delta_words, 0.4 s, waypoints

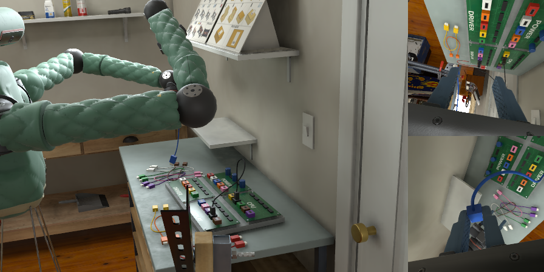R -82 204 1705, 38 86 35, -50 51 -70, 19. L -140 469 1868, 13 71 -69, 98 0 19, 50. Base. Camera 745, -1 28 96, 100 5 0

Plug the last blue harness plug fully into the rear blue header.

R left 19 up 71 near 7 tipnear 3 ccw 3 tipright 5 close 19 L right 18 near 51 tipaway 0 B500500500
